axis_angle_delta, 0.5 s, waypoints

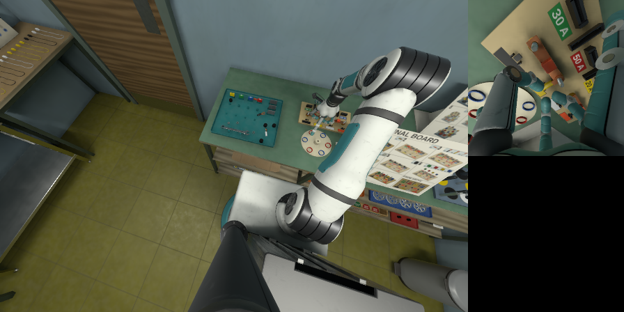R 649 -132 42, 6 -10 -99, 2 -99 10, 20, tips 0 -19 133, 112 -36 130, 11 15 133, -11 15 133, -113 -37 129. Base. Camera -3 202 818, 35 10 -93, 28 -96 0

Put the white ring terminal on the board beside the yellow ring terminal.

position: -3.8 7.5 1.3; rotation: -0.03 0.11 0.99 48.7; gripper: 2.2; thumb: 0.0 -0.1 0.0; index: 0.0 0.0 0.0; middle: 0.1 0.1 0.0; ring: 0.0 0.1 0.0; little: 0.0 0.0 0.0
base: 0.0 0.0 0.0
